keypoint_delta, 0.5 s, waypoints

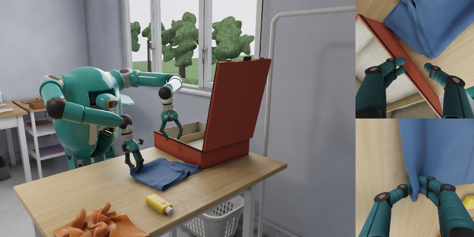R -210 584 1314, 20 97 -15, 78 -25 -58, 5, tips 0 -10 144, 12 12 146, -12 12 145. L -31 476 1479, 14 99 -3, -99 14 2, 38, tips 0 28 146, 12 -27 147, -12 -27 147. Base. Camera 624, 0 25 97, 100 1 0

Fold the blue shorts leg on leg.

R500500500503499497496501503t500523487i500480491m500483492 L524502519507495460495500490t500500500i500500500m500500500 B500500500
